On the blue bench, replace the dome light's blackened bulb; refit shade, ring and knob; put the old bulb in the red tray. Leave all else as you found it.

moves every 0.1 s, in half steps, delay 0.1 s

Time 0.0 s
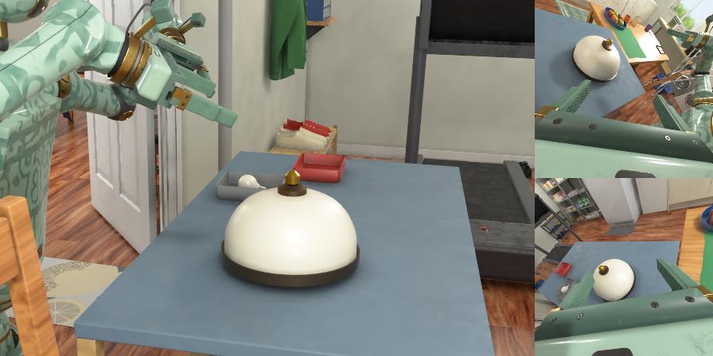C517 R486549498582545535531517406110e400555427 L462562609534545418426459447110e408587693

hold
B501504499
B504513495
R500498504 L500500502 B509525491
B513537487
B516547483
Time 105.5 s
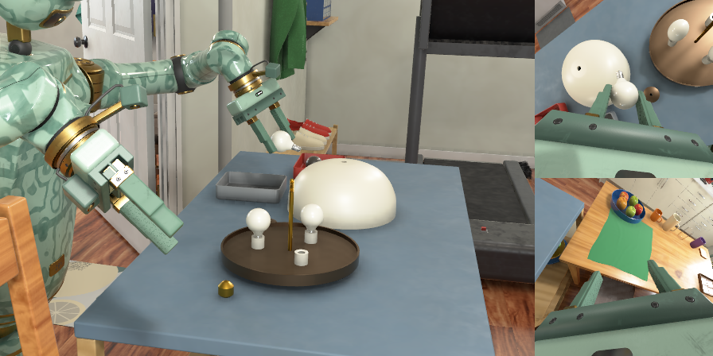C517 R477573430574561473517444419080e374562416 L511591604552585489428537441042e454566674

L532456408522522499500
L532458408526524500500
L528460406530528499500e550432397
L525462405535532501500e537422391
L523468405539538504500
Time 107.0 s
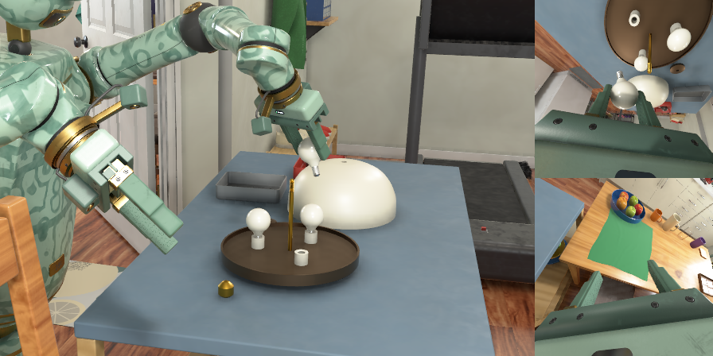C517 R477573430574561473517444419080e374563416 L521581544540581542431497573042e471531588

L488560478532528521500e491548443
L494560487518516513500e498544464
L497556494509508507500
L498552498505504503500
L498546500
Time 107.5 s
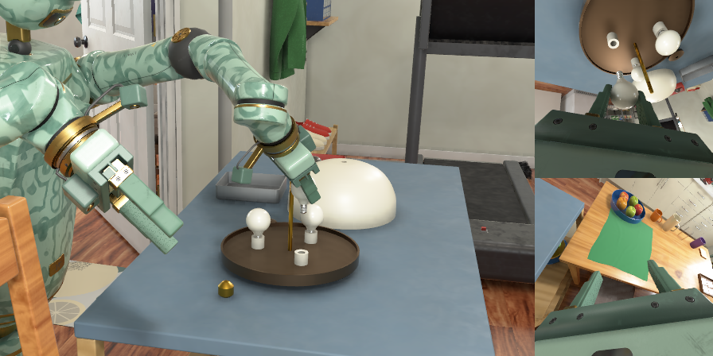C517 R477573430575561473517444419080e374562416 L519596538536576554452466581042e468542574

L498544500
L500540502
L500536500
L498522500
hold
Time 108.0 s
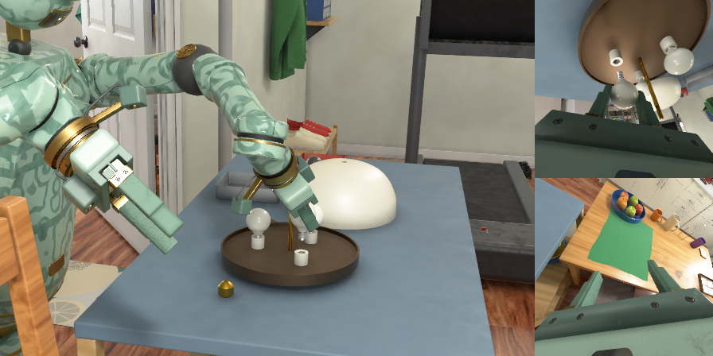C517 R477573430575561473517444419080e374562416 L519608538536576554453465581042e470549573

hold
hold
hold
L500500500
L498504500
L496508501498500498500
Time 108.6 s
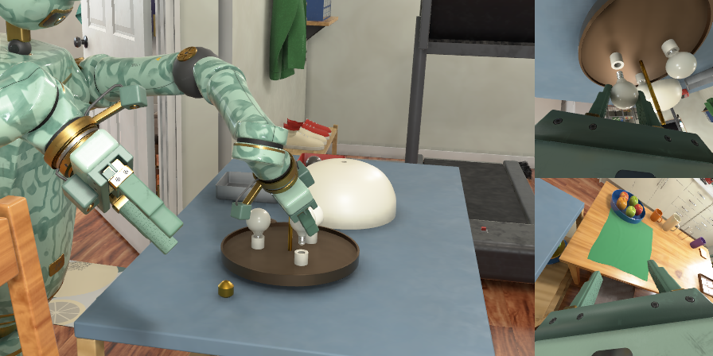C517 R477573430575561473517444419080e374563416 L519609538536576554453465581042e470549573

L496508501
L498508498
L498508498498500500500
L498506500
L500504502
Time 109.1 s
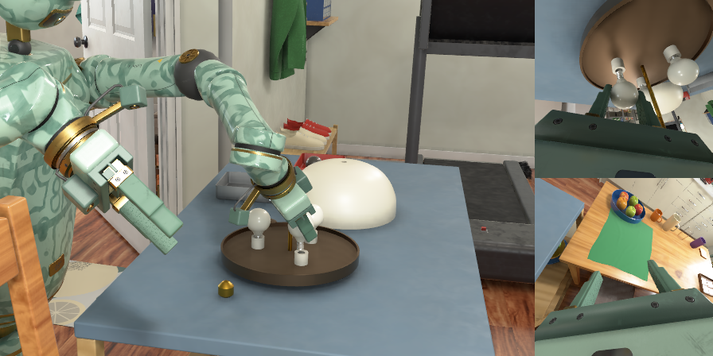C517 R477574430575561473517444419080e374563416 L518612538537577553453467582042e471551574

L503502504
L503502504
L501502504
L500504502
L500504500
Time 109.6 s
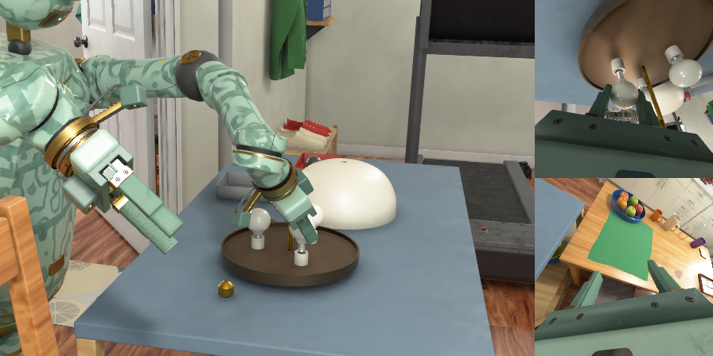C517 R477573430575561473517444419080e374563416 L519613539537577552453467582042e471551575

L498504500
L498504502
L498506502
L500506500
L500504500
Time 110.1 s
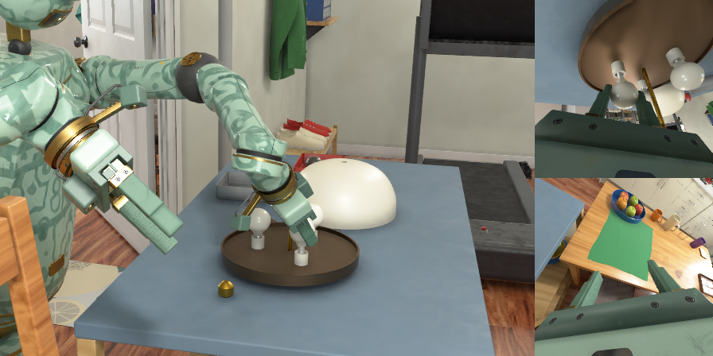C517 R477573430575561473517444419080e374562416 L519615539537577552453467582043e471552575

L498504500
L498506502
L500500500
hold
hold
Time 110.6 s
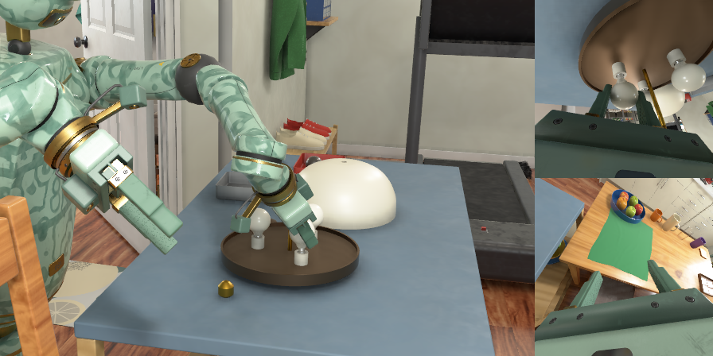C517 R477574430575561473517444419080e374562416 L519615539537577553453467582043e471553574

hold
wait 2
L500498502500500500518
hold
L498498500
L498498500495494497500
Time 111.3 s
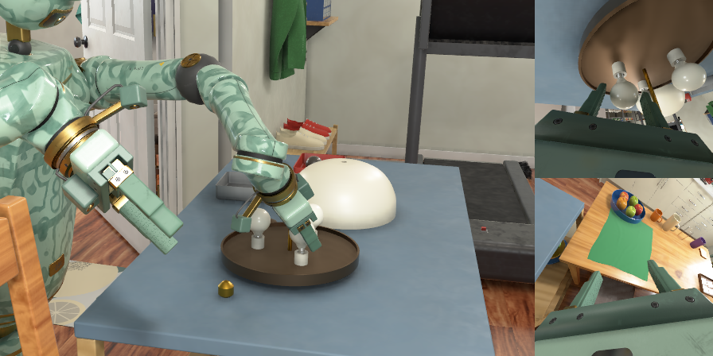C517 R477574430575561473517444419080e374563416 L519615539537577553453467582060e471553574

L498498500487484492500
L498496500480474489500
L496494499476466488500
L496494499471462486500
L498494498471460484500
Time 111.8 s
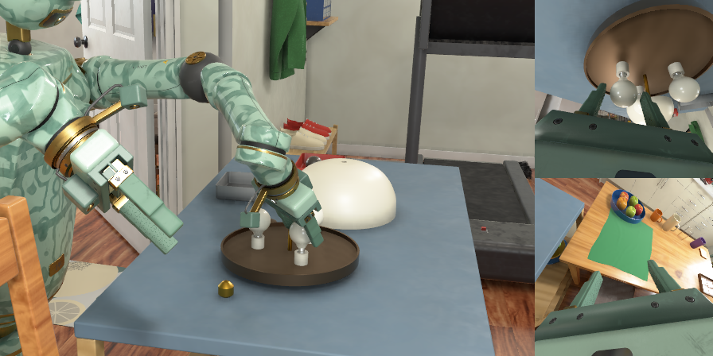C517 R477573430575561473517444419080e374563416 L518614538533581548434484573060e473552577

L498494500471458486500
L496494499474456488500
L496496499474456490500
L496496499474456490500
L498494500474456490500
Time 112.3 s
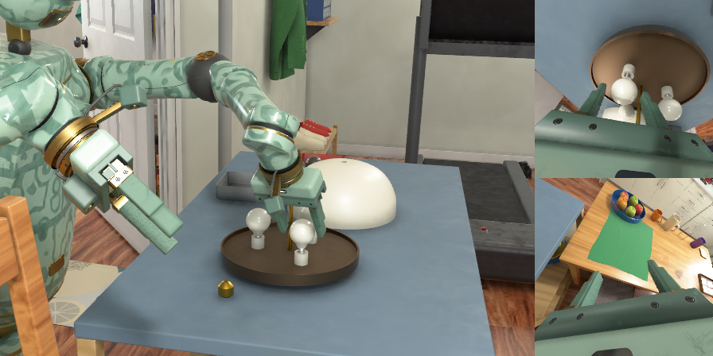C517 R477574430575561473517444419080e374563416 L518613538526589538410509542060e476553583

L498494498476456492500e509514521
L498496498476454492500
L498498500477454494500
L498496500479454495500
L498498500479452495500
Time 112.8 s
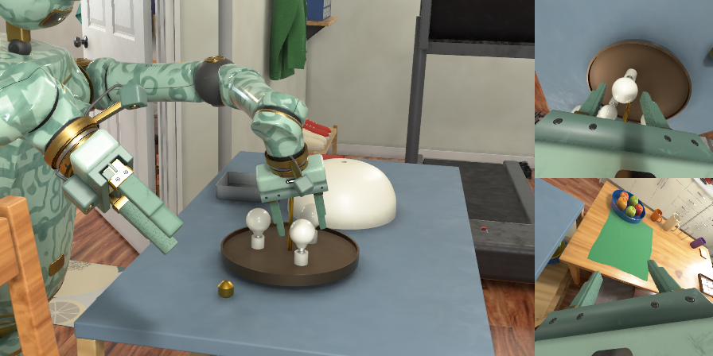C517 R477574430575561473517444419080e374563416 L517612537520594528402521498060e478556589

L498500500479452495500
L498500500479452497500
L498500502482452499500
L500500500482452501500
L500502500482452501500
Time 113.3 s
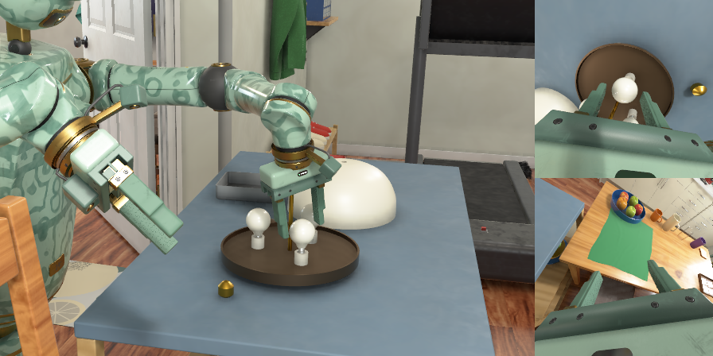C517 R477573430575561473517444419080e374563416 L517612537512598517415519451060e480559594

L498502500484450503500
L498500500484450503500
L498500500485450504500
L500500502486452504500
L500502502489454506500
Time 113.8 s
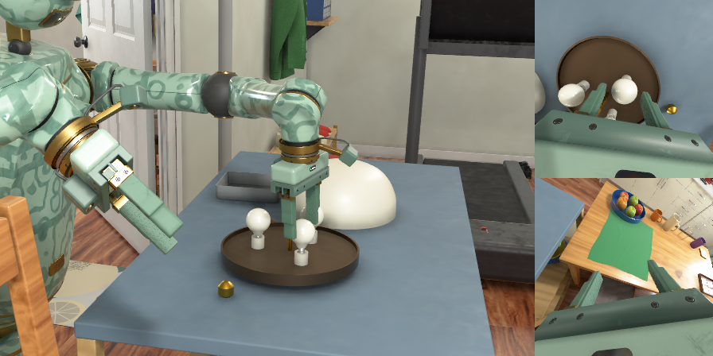C517 R477573430575561473517444419080e374563416 L517612537504600506446508416060e481564598

L498500500489460506500
L498500500492470503500
L500500500496484503500
L500500500498494502500
L498498500
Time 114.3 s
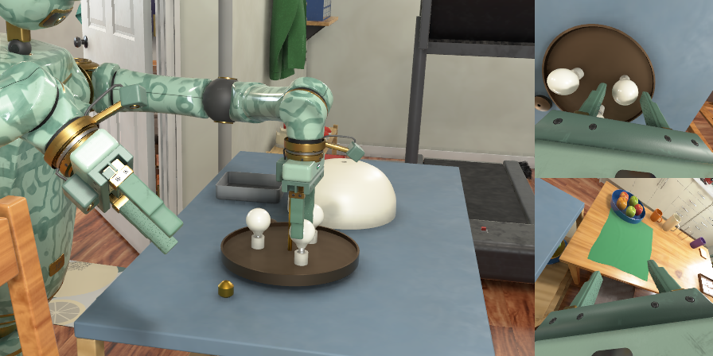C517 R477573430575561473517444419080e374563416 L517613537500600500471500404060e481567600

hold
hold
L498500500500500498496
L498508500
L498514500
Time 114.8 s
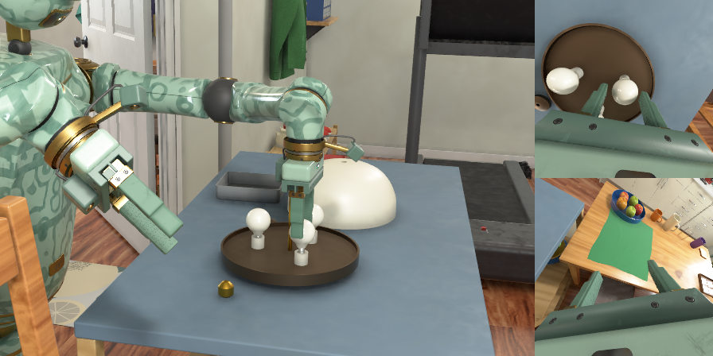C517 R477574430575561473517444419080e374562416 L517613537500600500471500404056e481567600

hold
L498502500
hold
hold
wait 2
L500498500500500500485
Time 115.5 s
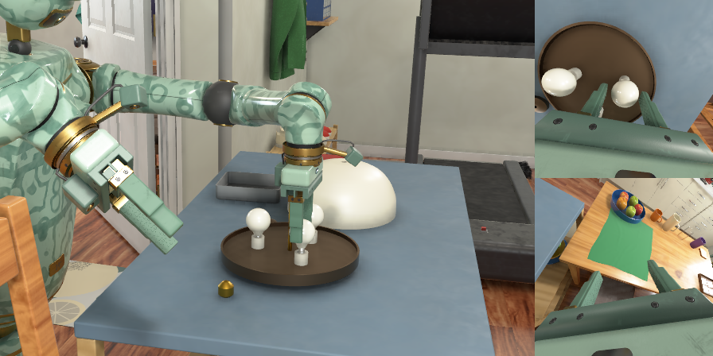C517 R477574430575561473517444419080e374562416 L517615537500600500471500404056e481569600

hold
hold
hold
L500500500500508500500
L500500500500544500497
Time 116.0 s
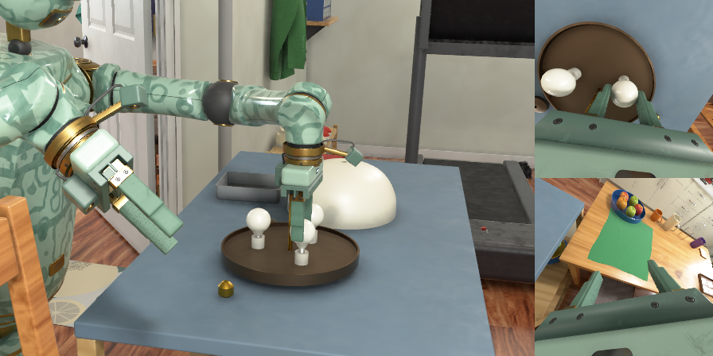C517 R477573430575561473517444419080e374563416 L517614537500600500471500404044e481568600

L500502500500584500500
L500502500500604498500
L500502500502606498500
L500504498502606498500
L498502498502608500500
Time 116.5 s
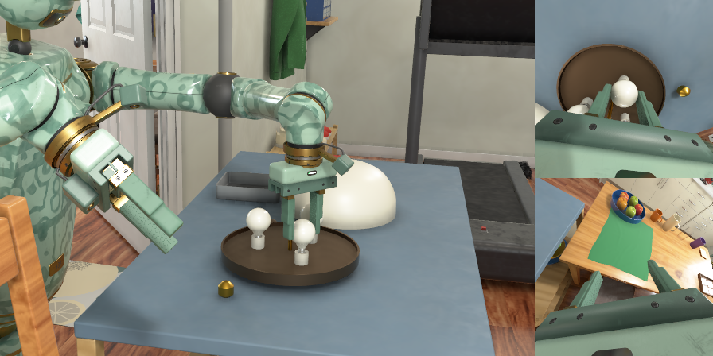C517 R477573430575561473517444419080e374562416 L517615538500600500411500455044e481565601

L498502498500608500500e500492500
L498502498500608500500
L495502497500608498500
L495502497500592498510
L496502499500518500500
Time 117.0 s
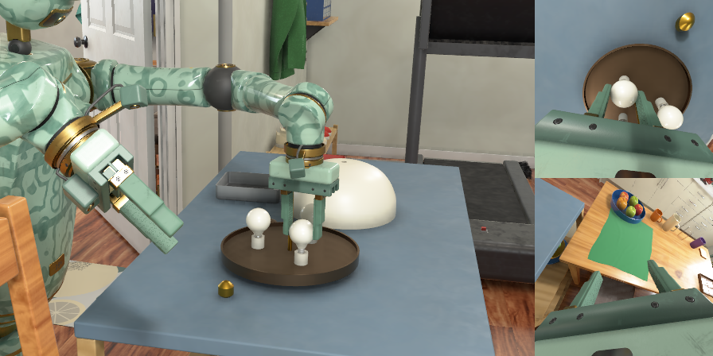C517 R477573430575561473517444419080e374562416 L517615537501600500413501550044e481561601

L498500500500436502500
L500498500500396502500
L500498500500388500500e500520500
L498498500500390500500
L498498502498390500500
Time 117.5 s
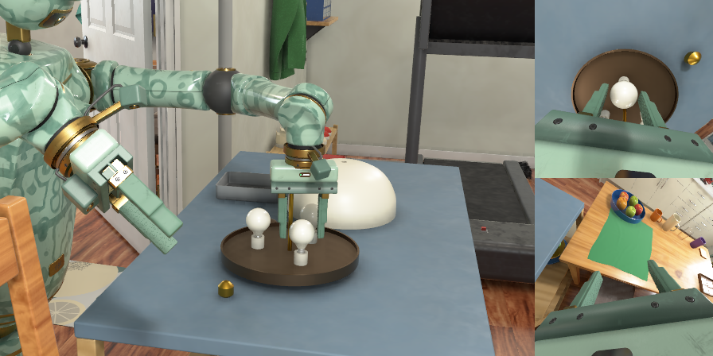C517 R477574430575561473517444419080e374563416 L517615537500600500401500487054e481563600

L500496502500390500500
L498498502500388500500
L498500500500388500500e497522496
L498500500498404500487
L500500500500480500500
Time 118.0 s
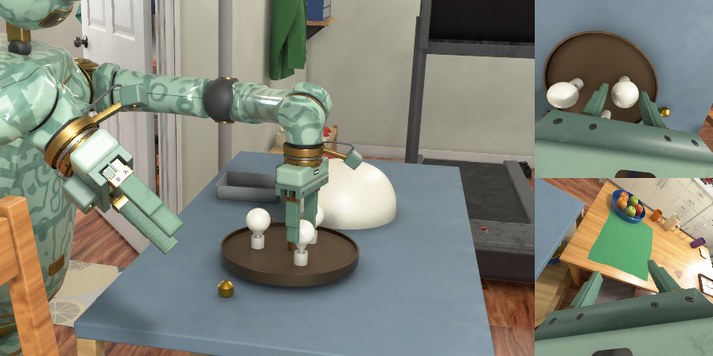C517 R477573430575561473517444419080e374563416 L517615537500600500459500409054e481567600

L500500500502560500500
L500500500502600500500
L500502500500608498500
L500502500500608498500
L500502500502608498500e500490500
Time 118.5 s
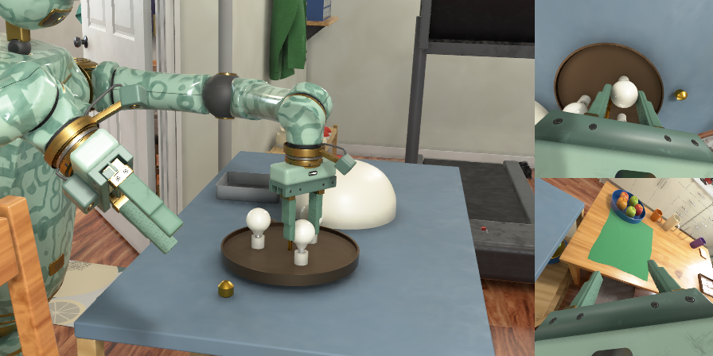C517 R477573430575561473517444419080e374562416 L517615537500600499414500449044e481565601

L498504500502608498500
L498502498502608498500
L498502498502606500500
L498502498500600500500
L498502498500564500500
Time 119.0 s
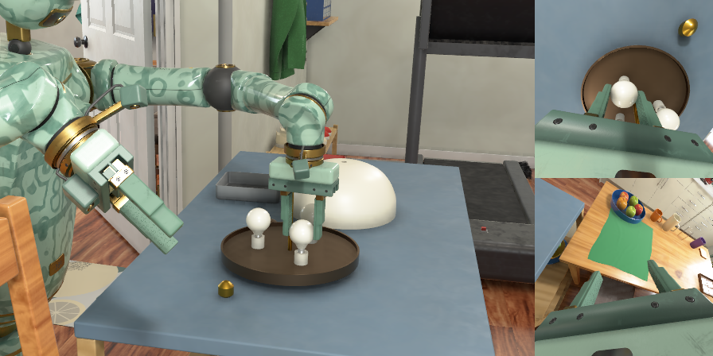C517 R477573430575561473517444419080e374562416 L517615537500600500410500543044e481561601

L496502499500524500500
hold
hold
L498498500500500500500
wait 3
L498500498498454500510
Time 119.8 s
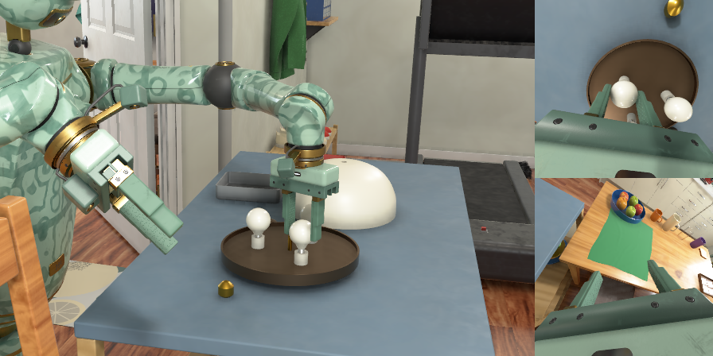C517 R477573430575561473517444419080e374562416 L517615537500600500420500560044e481560601

L496502499498410500500
L496502501500394500500
L498498502500392502500
L500498500498392500500
L500498500498394500500e500520500
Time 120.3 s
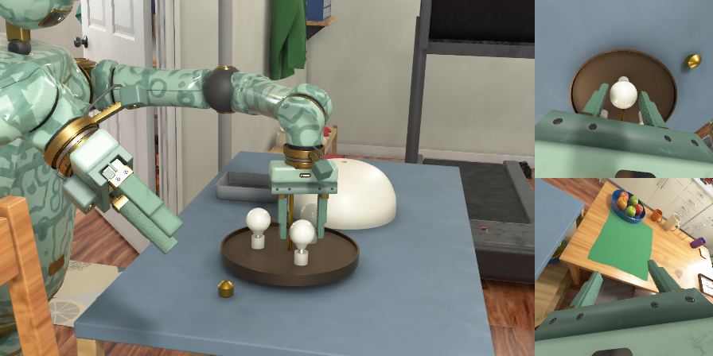C517 R477573430575561473517444419080e374562416 L517615537500600500402500483054e481562601

L500498500500394500500
L498498500500392502500
L498498500500392502500
L498498502500408500487
L498500500500484498500
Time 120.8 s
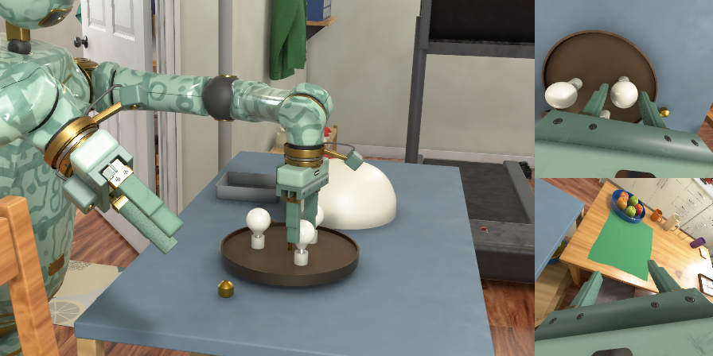C517 R477574430575561473517444419080e374562416 L517615537500600500460500408054e481566600

L500500500500564498500e500498502
L500500500500604500500
L500502500500612500500
L500502500502612498500
L500502500502612498500
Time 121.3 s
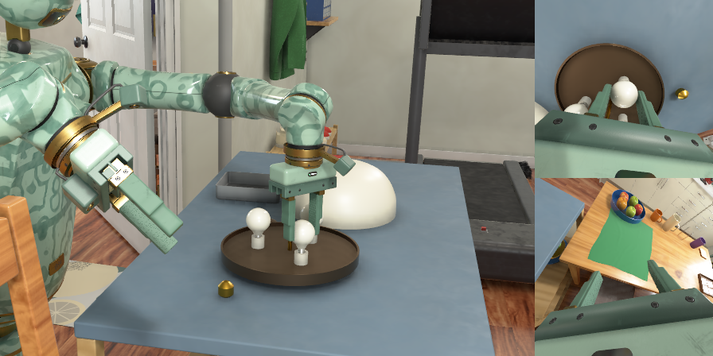C517 R477573430575561473517444419080e374562416 L517615537500600500413500451044e481564601

L500502500502610500500
L498502498500610500500
L498502498500612498500e500494502
L498502498500596498510
L498502498500520500500
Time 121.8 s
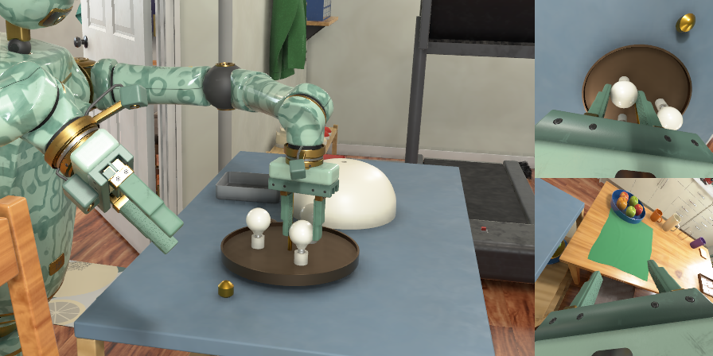C517 R477573430575561473517444419080e374562416 L517615537500600500413500549049e481560601

L498500500500438500500
L498498502500396500500
L500496502500388500500
L500498500498388502500e500520500
L498498498498390500500
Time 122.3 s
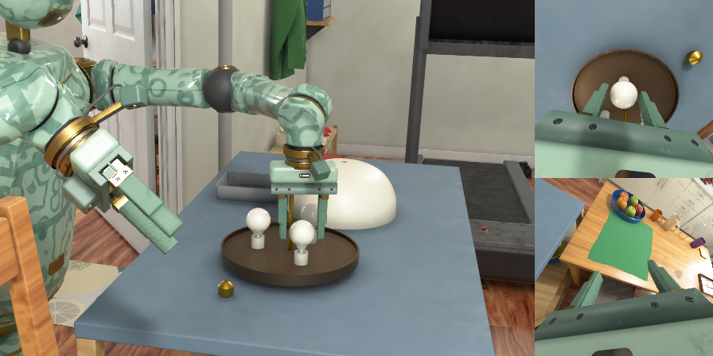C517 R477573430575561473517444419080e374562416 L517615537500600500401500487054e481561601

L498498500500390500500
L498498502500390500500
L500498502500390500500
L500498500500404500487
L498500500500478500500e500510498
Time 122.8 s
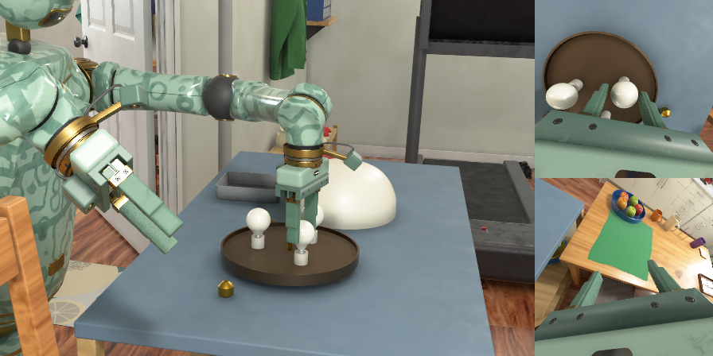C517 R477573430575561473517444419080e374562416 L517615537500600500459500409054e481566601

L498500500500560500500
L498502500500600500500
L498502500500608500500
L498504500500608500500
L498504500502608500500
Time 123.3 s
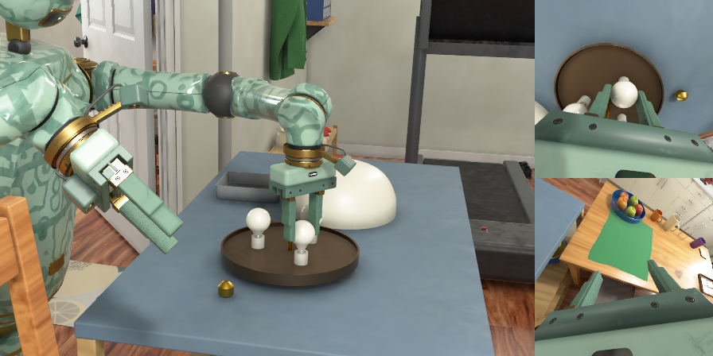C517 R477573430575561473517444419080e374562416 L517615537500600500414500449044e481564601

L498504500502608498500
L498504500500608498500
L498504500500606500500e500496500
L498504498502600500500
L498504498502564500500
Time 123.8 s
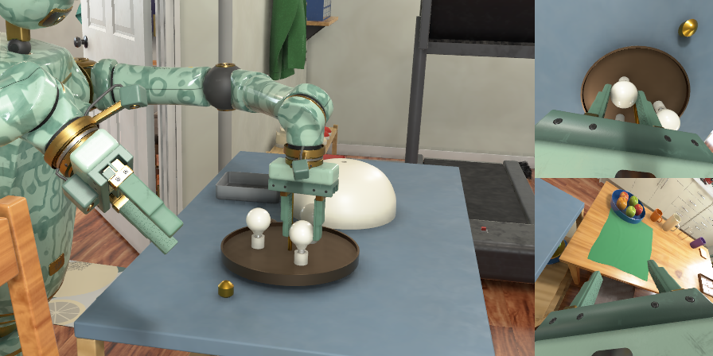C517 R477573430575561473517444419080e374562416 L517615537500600500410500544044e481560601

hold
hold
L496502501500500500500
hold
hold
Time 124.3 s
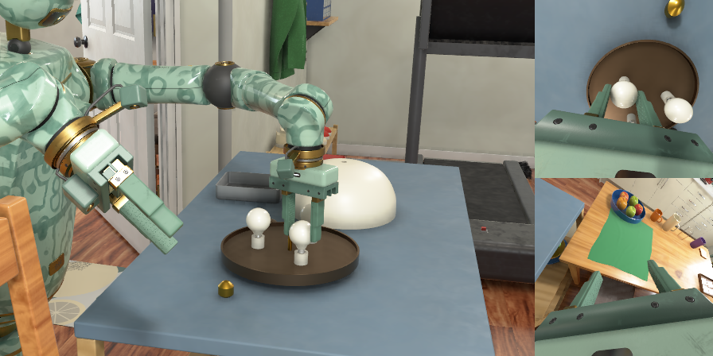C517 R477574430574561473517444419080e374562416 L517615537501600500420501560044e481560601

L498498500500500500500
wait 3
L498500500498454502510
L496502501498410502500
L498502500500394502500
L500500500500394500500
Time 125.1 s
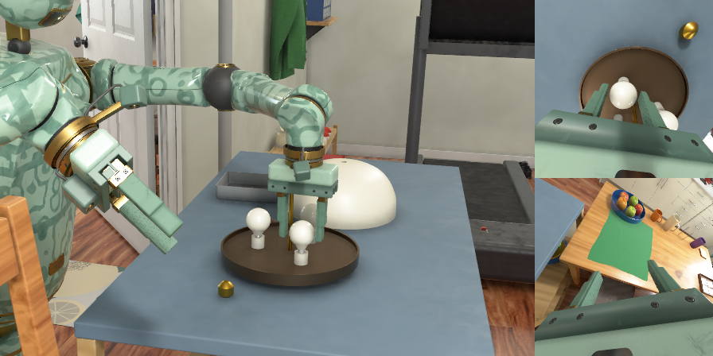C517 R477573430575561473517444419080e374562416 L517616537500600500403500523054e481561601

L498498500500392500500
L498498500500392500500e500520500
L498498500500394500500
L500498500498394500500
L500498500498394500500
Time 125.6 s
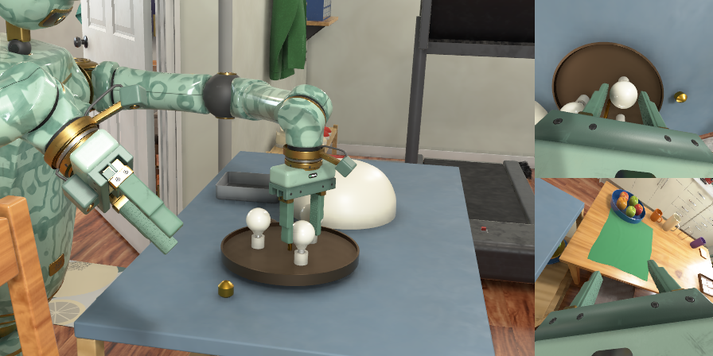C517 R477574430575561473517444419080e374562416 L517616537500600500428500431054e481565601

L498498502500408500487
L498500500500482500500
L500500500500564500500
L500500500500604500500e500490500
L500502500502610500500
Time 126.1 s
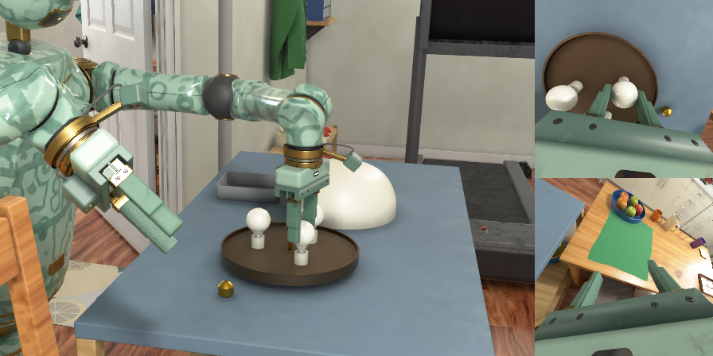C517 R477573430575561473517444419080e374562416 L517615537500600500439500420044e481565601

L500502500502610498500
L500502498500612498500
L498502498500612498500
L498502498502612498500
L498502498502612498500
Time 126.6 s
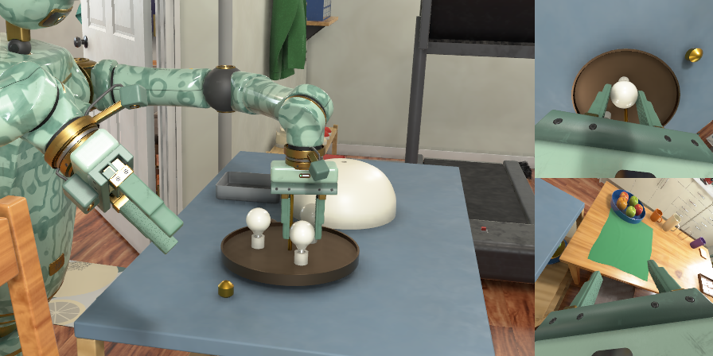C517 R477573430575561473517444419080e374562416 L517616538500600500401500511044e481561601

L498502498500596498510
L498502498500520500500e500508500
L500500500500436500500
L498500500498396500500
L498496502498390500500
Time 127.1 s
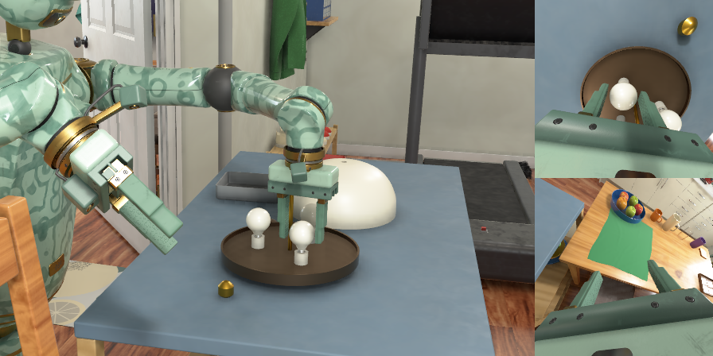C517 R477574430574561473517444419080e374562416 L517616537500600500404500528054e481561600

L498496502500388502500
L500498500500388502500
L500498500500390500500
L500498500500390500500e498522498
L498498500500390500500
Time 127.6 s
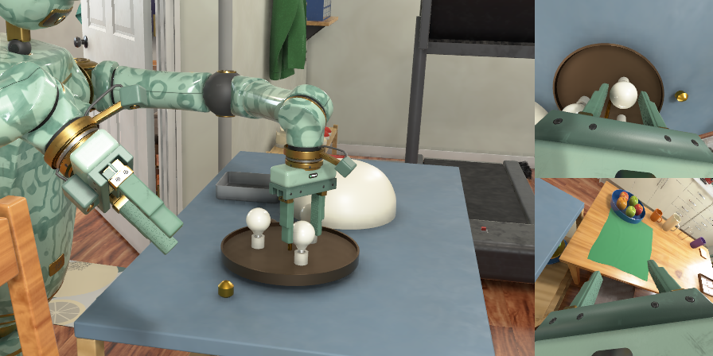C517 R477573430575561473517444419080e374562416 L517616537500600500427500432054e481564601

L498500500500404500487
L498500500500478500500
L498500500500560500500
L498502500500600500500
L498502500500608498500
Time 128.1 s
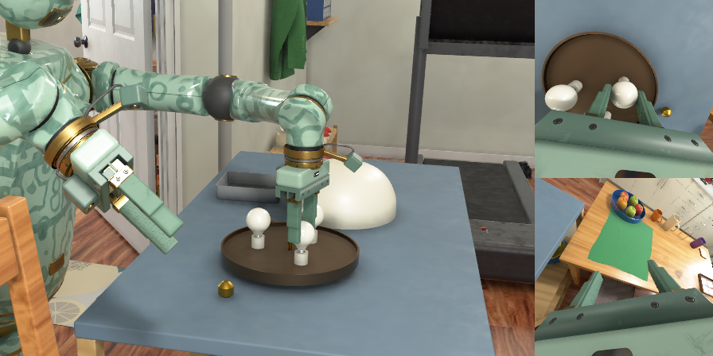C517 R477573430575561473517444419080e374562416 L517616537500600500441500419044e481566600

L498504500500608498500
L498504500502608500500
L498504500502608500500e499492496
L498504500502606498500
L498504498500606498500
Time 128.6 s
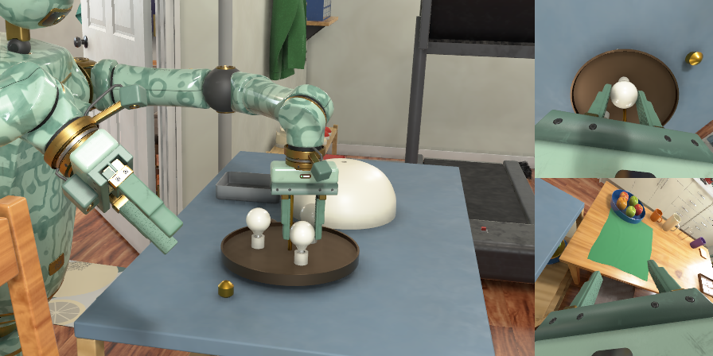C517 R477573430575561473517444419080e374562416 L517616537500600500400500506044e481562601

L498504498500600500500
L498502498500564500500
L498502498500524500500
hold
hold
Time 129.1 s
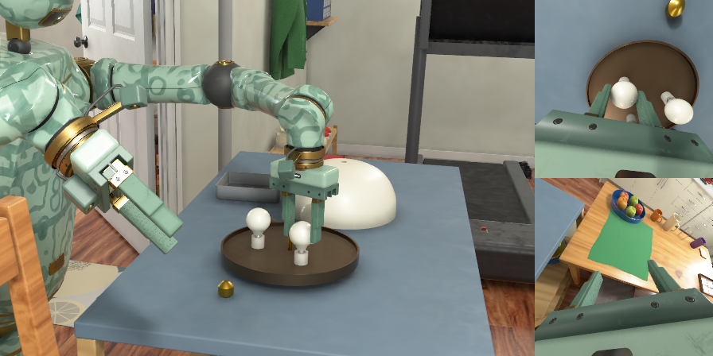C517 R477573430575561473517444419080e374562416 L517616537500600500420500560044e481559601

L500498500
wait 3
L498500500500456500510
L496502499500412500500
L496502501500394500500
L498500500500392500500
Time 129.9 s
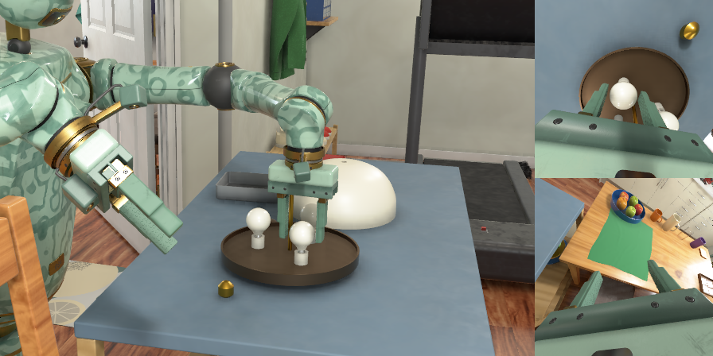C517 R477573430575561473517444419080e374562416 L517616537500600500403500523054e481560601

L500498500498392500500
L500498500498394502500e500520500
L500498502500394502500
L498498502500394500500
L498498500500394500500
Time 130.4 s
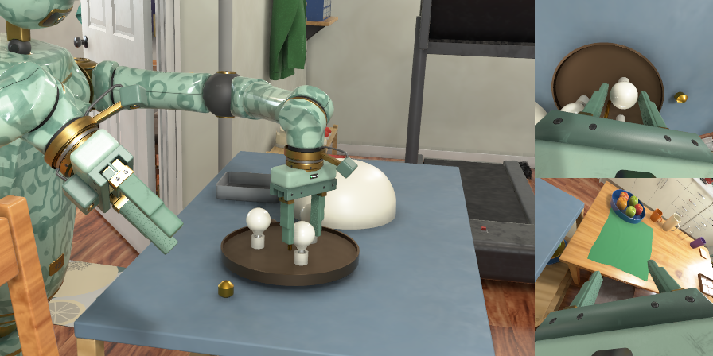C517 R477574430575561473517444419080e374562416 L517616537500600500428500430054e481564600

L498498500500408500486
L498500500500482500500
L498500500500564500500
L498502500500604500500e500492500
L498502500500610498500
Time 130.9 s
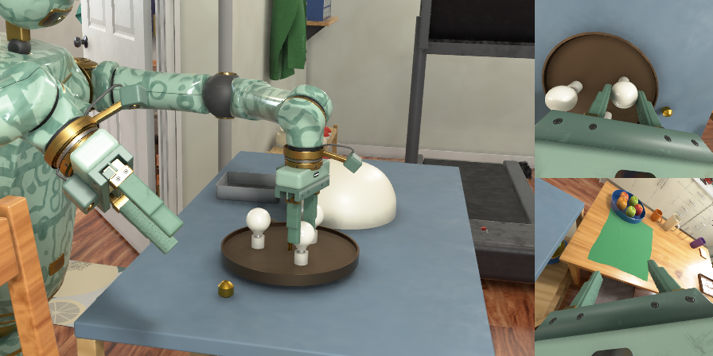C517 R477573430575561473517444419080e374562416 L517616537500600500439500420044e481565601

L498502500500612498496
L498504500502612500500
L498504498502612500500
L498504498502612498500
L498504498500612498500
